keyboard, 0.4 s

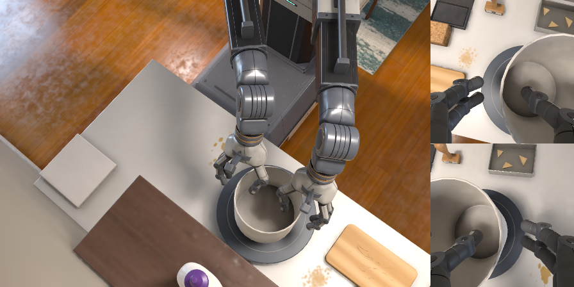R 9 1010 281, -13 91 -40, -89 8 46, 49, tips 0 -34 146, 12 32 147, -12 32 146. L 141 1011 207, -19 91 -36, -88 0 47, 49, tips 0 34 146, 12 -32 147, -12 -32 147. Camera 1177, -4 94 35, 100 5 0

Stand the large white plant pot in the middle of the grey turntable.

R> a6 r61 w25 z6 L> d8 r59 w15 z7 thumb 0 1 0
